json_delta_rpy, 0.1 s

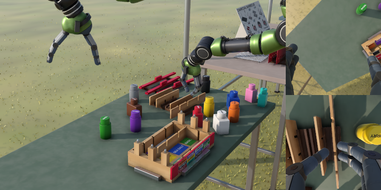R 391 -400 884, -1 -16 -99, -85 52 -7, 16, tips 0 -17 146, 12 16 146, -12 16 146. L 736 88 1164, 17 -2 -99, -92 -36 -15, 126, tips 0 75 145, 12 -74 147, -12 -74 147. Base. Camera 310 1200 1529, 17 -91 -39, -98 -18 -1

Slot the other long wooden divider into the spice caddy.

{"right": {"position": {"x": 0.1, "y": -0.2, "z": -12.5}}}
